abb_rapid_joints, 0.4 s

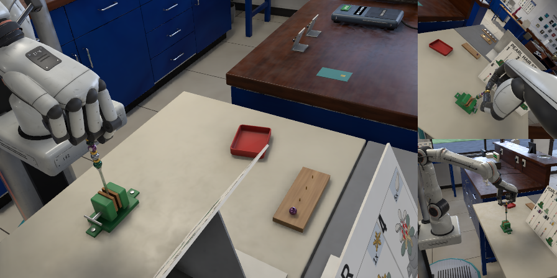R joints 33 -11 116 16 61 -77, 501 -160 187, 0 -1 -100, 98 21 -1, 0, tips 24 51 154, 26 80 156, 9 64 89, -14 61 79, -31 59 72. Torso joints 409. Camera 992 -451 579, -49 62 -61, 82 57 -8
MoveAbsJ [33.2,-11.2,115.7,15.6,61.1,-76.6], vmax, fine, tool0;
g_MoveTo 0.0;
Set_thumb [24.2,51.0,154.1];
Set_index [26.4,80.2,156.0];
Set_middle [9.1,64.3,88.9];
Set_ring [-14.1,61.1,79.3];
Set_little [-31.0,59.0,71.9];
Set_torso [408.7];

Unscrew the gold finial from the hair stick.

MoveAbsJ [36.4,1.3,103.0,12.3,88.5,-118.7], vmax, fine, tool0;
Set_thumb [25.2,55.5,151.9];
Set_index [27.3,74.8,153.4];
Set_middle [9.2,64.4,88.8];
Set_ring [-14.5,60.8,79.3];
Set_little [-30.3,58.7,72.4];
